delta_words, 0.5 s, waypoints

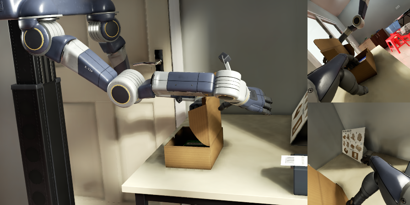R 256 305 1259, -16 57 81, 98 0 19, 96, tips 15 -23 117, 21 117 117, 4 118 119, -12 118 115, -28 115 94. L 125 443 1517, -13 79 -60, 20 61 77, 75, tips 15 -3 125, 21 -93 125, 4 -93 125, -12 -90 122, -27 -91 108. Base. Camera 498, -2 21 98, 100 7 0

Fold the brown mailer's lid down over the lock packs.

R left 39 up 2 away 33 tipnear 15 cw 6 tipright 2t500499500i500500500m500499500r500500500l500500500 L away 1 tipaway 3 close 21t500500500i499517501m500515500r500499500l499499500 B500500500
